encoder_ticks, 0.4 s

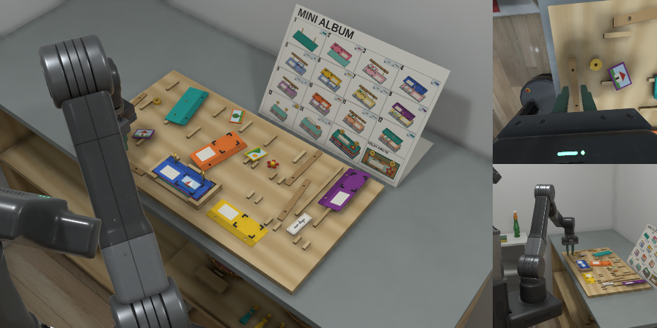R joints -43 44 80 0 56 151, 498 317 54, 0 -1 -100, 95 -31 0, 23. Torso joints 415. Camera -380 -340 1145, 63 24 -74, 35 -94 0
1560,2549,2954,2044,2691,3769,23,415

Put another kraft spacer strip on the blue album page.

1557,2554,2950,2047,2686,3770,23,415
